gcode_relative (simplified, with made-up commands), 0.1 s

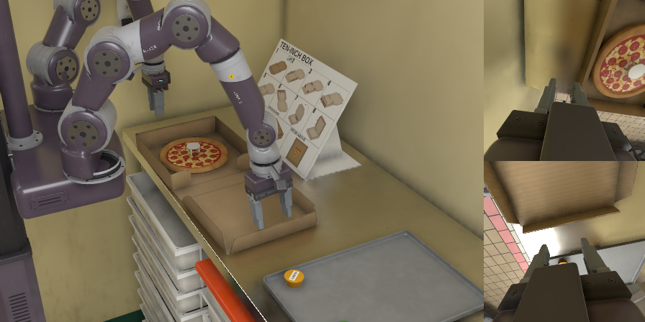R 414 -344 989, 11 -4 -99, 99 5 11, 64. L 365 326 991, 0 -1 -100, 6 -100 1, 33. Base. Camera -143 -1357 1788, 37 79 -49, 90 -43 0

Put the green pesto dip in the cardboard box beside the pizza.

T1 G91 G1 X0.0 Y-29.3 Z-0.4 A-0.8 B-0.4 C0.1 S63.7
